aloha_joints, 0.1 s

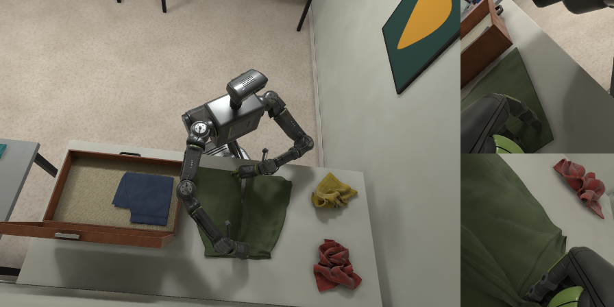R joints 87 44 -92 54 119 -61 -53, 622 -306 17, 0 -1 -100, 58 82 -1, 0, tips 15 35 125, 22 50 126, 2 50 125, -13 47 121, -27 49 110. L joints 69 17 -75 110 97 -74 -39, 286 -69 15, -1 -1 -100, 59 81 -2, 89, tips 14 8 124, 20 -83 126, 4 -109 124, -12 -61 122, -29 -61 110. Torso joints 289. Base. Camera 678 -575 1516, -33 30 -90, 52 85 10
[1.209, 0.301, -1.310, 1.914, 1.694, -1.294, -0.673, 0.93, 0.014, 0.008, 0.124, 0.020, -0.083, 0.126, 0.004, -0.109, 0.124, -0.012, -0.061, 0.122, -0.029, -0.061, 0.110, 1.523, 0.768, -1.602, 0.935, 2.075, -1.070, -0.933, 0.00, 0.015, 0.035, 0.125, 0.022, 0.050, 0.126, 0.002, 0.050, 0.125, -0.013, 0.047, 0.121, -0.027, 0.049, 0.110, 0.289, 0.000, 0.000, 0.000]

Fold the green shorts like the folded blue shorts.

[1.208, 0.300, -1.316, 1.912, 1.688, -1.296, -0.674, 0.48, 0.016, -0.028, 0.126, 0.020, -0.067, 0.124, 0.004, -0.099, 0.126, -0.012, -0.091, 0.122, -0.027, -0.092, 0.109, 1.515, 0.765, -1.602, 0.928, 2.076, -1.067, -0.941, 0.00, 0.020, 0.074, 0.106, 0.018, 0.030, 0.116, 0.005, 0.040, 0.120, -0.013, 0.047, 0.121, -0.027, 0.049, 0.110, 0.289, 0.000, 0.000, 0.000]
